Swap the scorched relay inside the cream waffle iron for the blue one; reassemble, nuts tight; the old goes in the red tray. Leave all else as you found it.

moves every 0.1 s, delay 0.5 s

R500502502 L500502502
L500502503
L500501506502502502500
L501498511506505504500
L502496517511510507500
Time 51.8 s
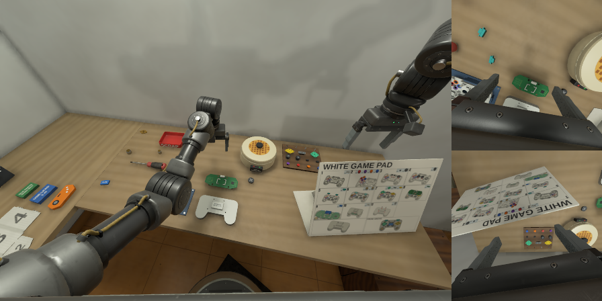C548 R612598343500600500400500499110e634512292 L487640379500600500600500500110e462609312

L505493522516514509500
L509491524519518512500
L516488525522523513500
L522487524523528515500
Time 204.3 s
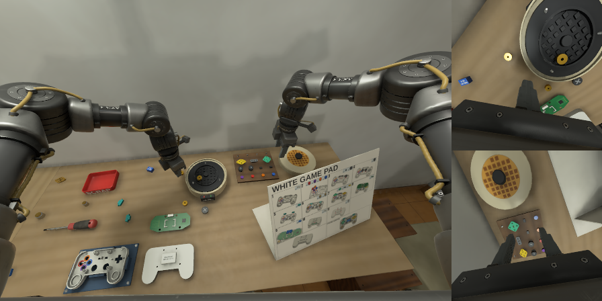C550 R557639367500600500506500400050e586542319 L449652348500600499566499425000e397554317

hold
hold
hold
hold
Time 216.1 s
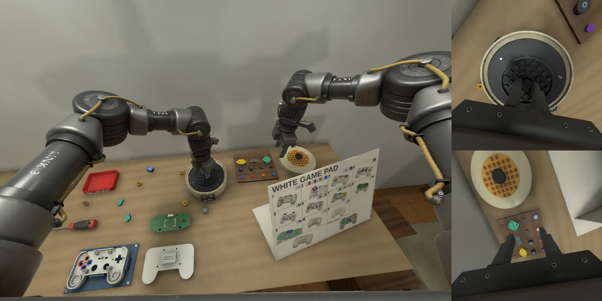C550 R557639367500600500506500400050e587542319 L477660353499600500567500425021e425562322

L498478496
L500472491500501500500e523482502
L502472482500502500500e521481502
L508479469500505500500e522486502
L512489456500507500500e524494501
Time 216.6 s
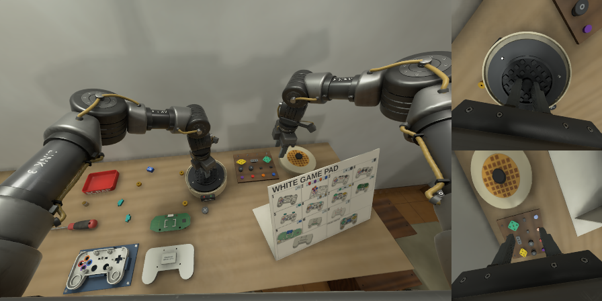C550 R557639367500600500506500400050e587542319 L477657352499600500567500425021e424561322

Re496510502 L515497446500509500500e531494501
L517499442500510500500e536491501
L518500440499510500500e542495500
L519501439499510500500e543501500
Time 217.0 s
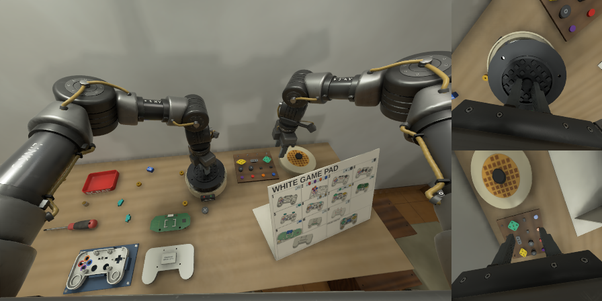C550 R557639367500600500506500400050e587542319 L478647348500600500565500424021e422553322

Re497508502 L518505440500510500500e545507500
Re497510502 L517511441500510500500e548514498
L514519448500509501500e548520496
L512527456500508501500e543525495
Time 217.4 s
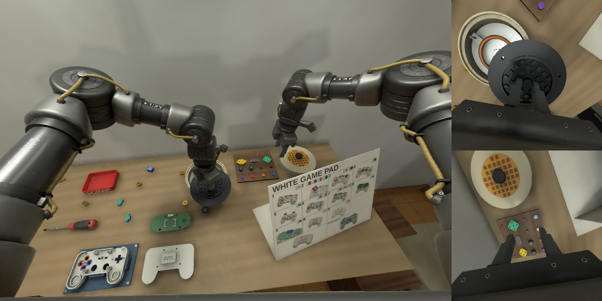C550 R557639367500600500506500400050e587541319 L485644328500600501555501417021e424549322

L508537468500505500500e536532493
L504542481500503500500e524535493
L500542491e514536493
L498537497e508533493
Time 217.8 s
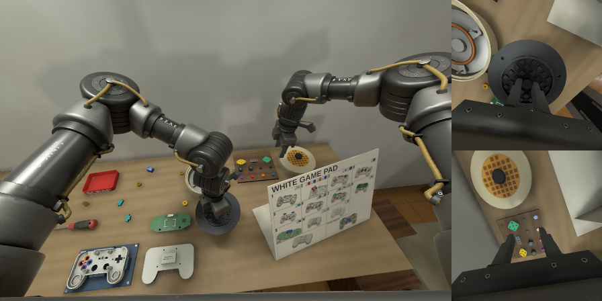C550 R556640367500600500506500400050e586542319 L492648305500600500544500410021e435552323

L497525499e507520495
L497515499
hold
L499502498500499500513
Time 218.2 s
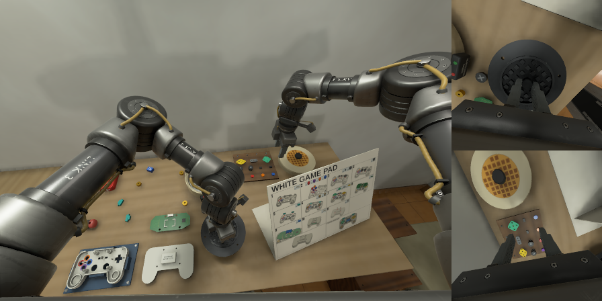C550 R556639367500600500506500400050e586542320 L495662294499600500537500407021e445564321

L499501498500500500500
hold
hold
hold
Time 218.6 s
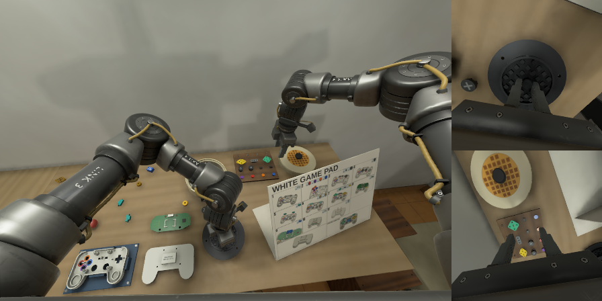C550 R556639367500600500506500400050e586542319 L496671294500600500538500407021e445575319

L498501499
hold
hold
L499497499
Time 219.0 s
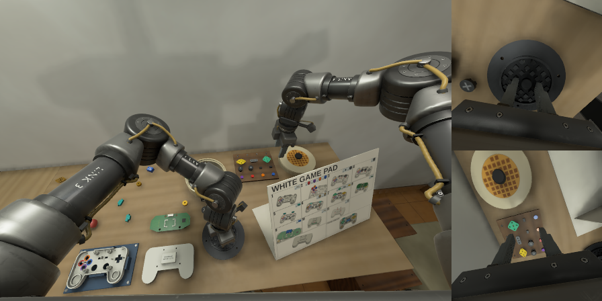C550 R556639367500600500506500400050e586542319 L496671294500600500538500407034e445575319

L499492499
L498487499
L498483499
L497474502
L495467509501500500510
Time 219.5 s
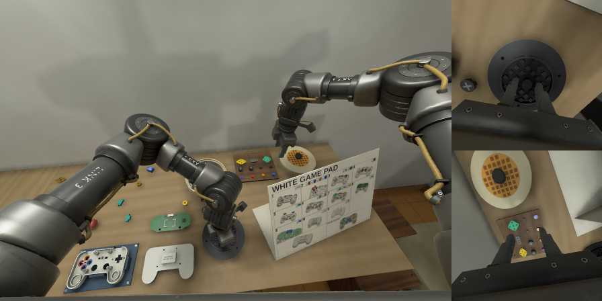C550 R556639367500600500506500400050e586542319 L496671294500600500538500407034e445575319

L490469524
L485478539e484471505
L480489553e482479503
L477496562e483486502
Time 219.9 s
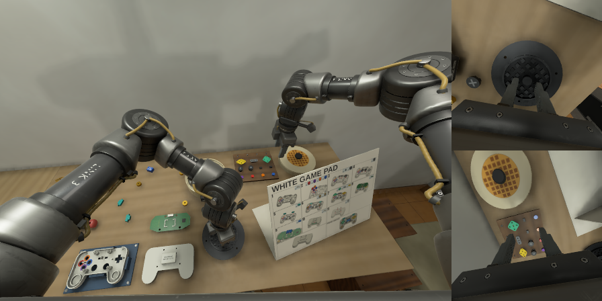C550 R556639367500600500506500400050e586542319 L496666294500600500538500407034e445571320

L476500565e490491501
L477501564500500500500e500494501
L478498563e509493501
L480500556e518497501
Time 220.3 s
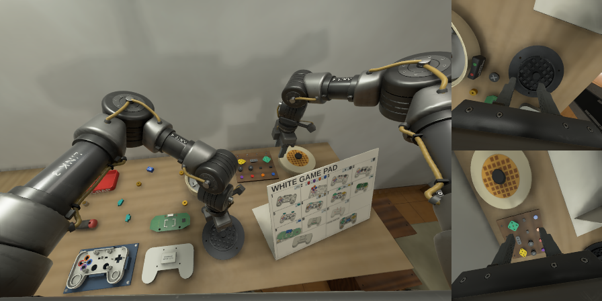C549 R556639367500600500506500400050e586542320 L493654303500600500538500407044e437560322

L482503547
L486507535
L489515521500501501500
L492518511
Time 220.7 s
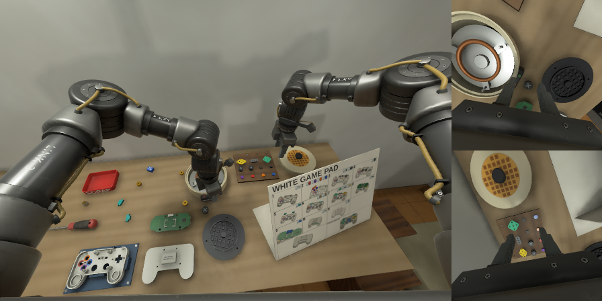C550 R556639367500600500506500400050e587542319 L485653329500600500538500407044e426555322

L496514503
hold
L498502497
hold
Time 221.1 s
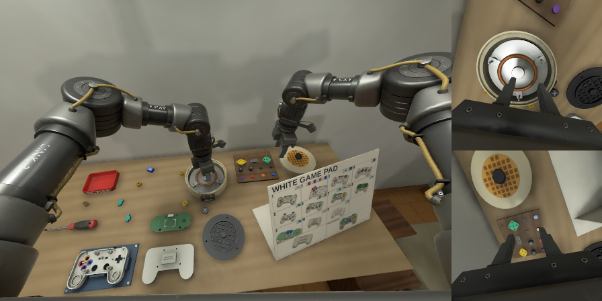C550 R556640367500600500506500400050e586542319 L478654349500600500538500407044e424555322

hold
hold
L497509498
L496517498
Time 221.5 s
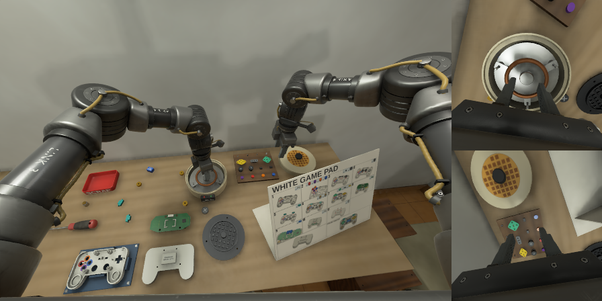C550 R556640367500600500506500400050e587542319 L477659353500600499537500407044e426558322

L496521497
L497518497500501500500
L498513497
L497508497500500500460
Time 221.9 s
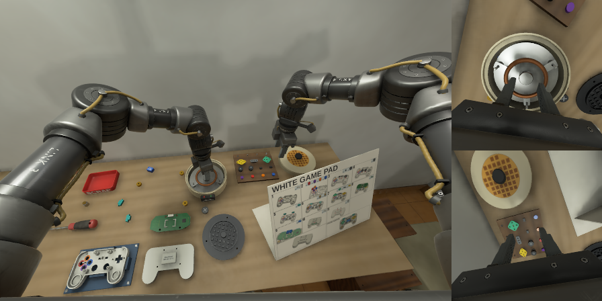C550 R556639367500600500506500400050e586542319 L477659353500600500537500407044e426558323

L497503498501499500460
L497501498500499500460
L497501497500500501464
L497501497500500501500
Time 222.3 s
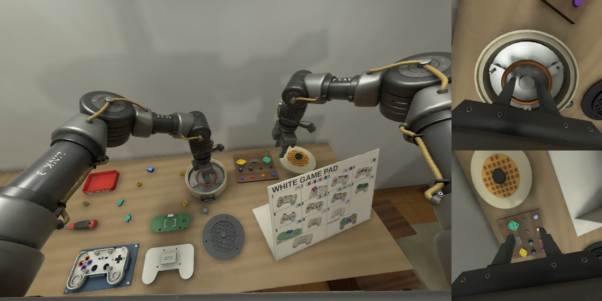C550 R556640367500600500506500400050e586542319 L477665353500600499537500407044e427563322

hold
hold
hold
hold
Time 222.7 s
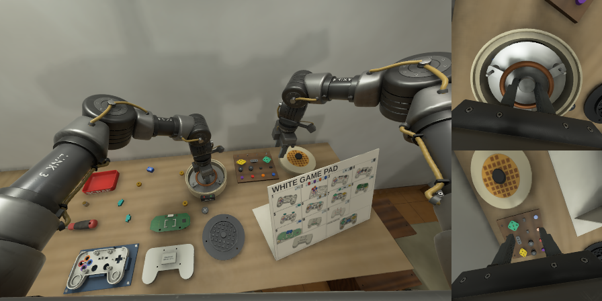C550 R556640367500600500506500400050e586542319 L477667353500600500537500407033e427564322

L497493497
L497484497
L498475497
L497472497e521481502
Re498509502 L489472495500500500500
L480476493
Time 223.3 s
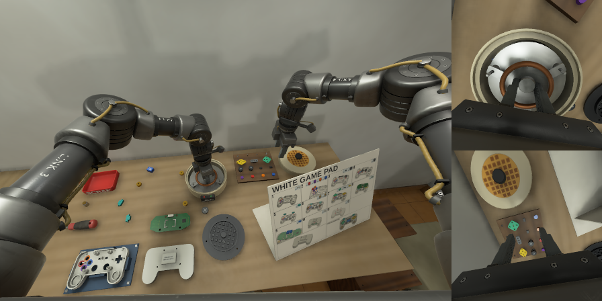C550 R556640367500600500506500400050e586542319 L477667353500600500537500407033e427564322

L469483491
L459495487
L451498486
L447500485
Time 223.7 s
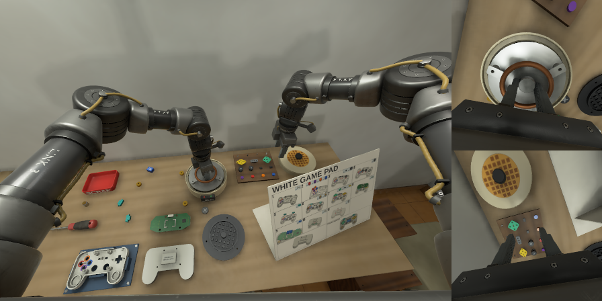C550 R556639367500600500506500400050e587541319 L477657353500600500537500407033e425557322

L445501483
L446501483
L451500484
L457501487500500500500
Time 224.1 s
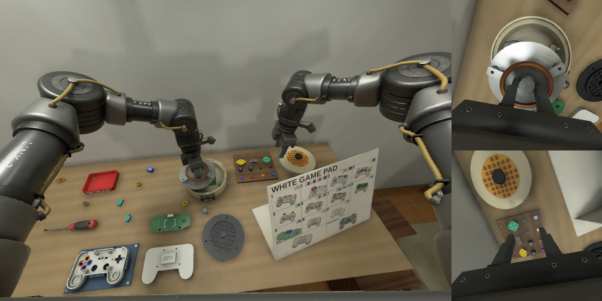C550 R556640367500600500506500400050e586542319 L467651350500600500537500407032e413551321

L464503489
L470506491
L477510493e507501504
L484513495e513506507
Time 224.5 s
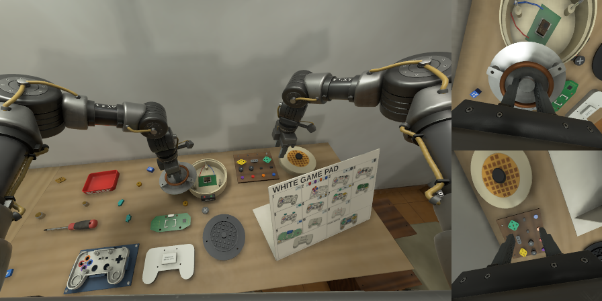C550 R557640367500600500506500400050e587542319 L447651344500600500537500407032e395550316

L491516497e517510511
L495518497e520512513
L497519498
L498520499
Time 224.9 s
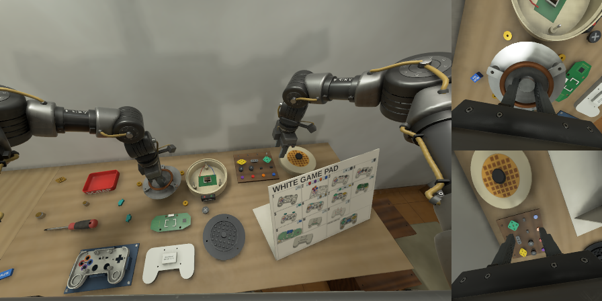C550 R557639367500600500506500400050e587542319 L432652340500600500537500407032e382551310

L499519499
L498519499
L498519498
L499519498
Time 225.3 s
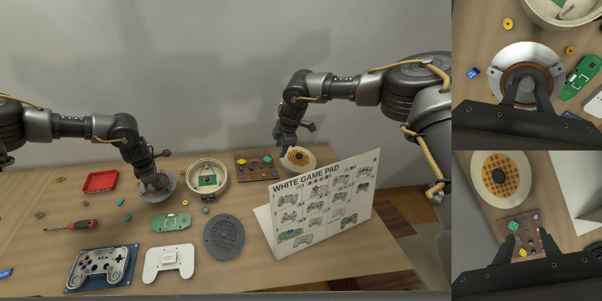C550 R557639367500600500506500400050e588542319 L428657339500600500538500407032e380553308

L499517498
L498514499
L498511499
L499509499
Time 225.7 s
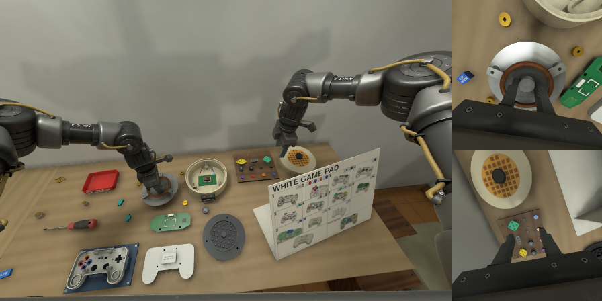C550 R557639367500600500506500400050e587542319 L428665339500600500538500407032e381558309

L499506499
L499503498500499500511
L498502498
L498502498500500500500
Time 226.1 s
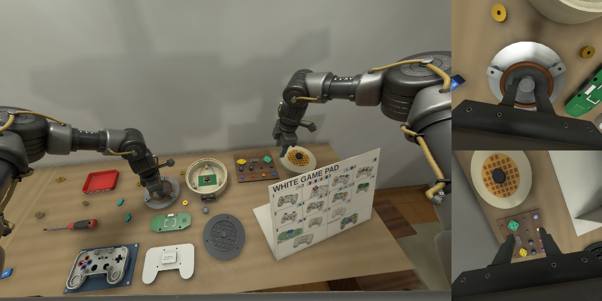C550 R557639367500600500506500400050e587542319 L428671339500600500537500407032e383563309

L498502499500501500500
hold
hold
hold
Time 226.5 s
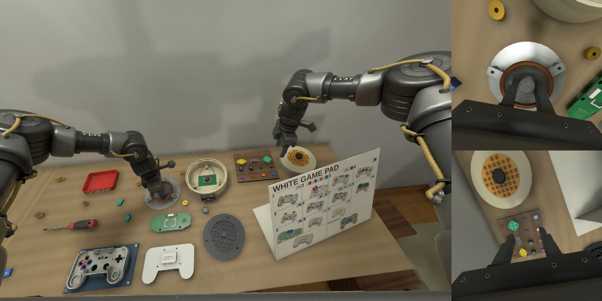C550 R557639367500600500506500400050e587542319 L428674339500600500538500407032e383565310

hold
hold
R489501495500500502514 L498493498
R477502493499500504500 L499484499500502500500e518486511
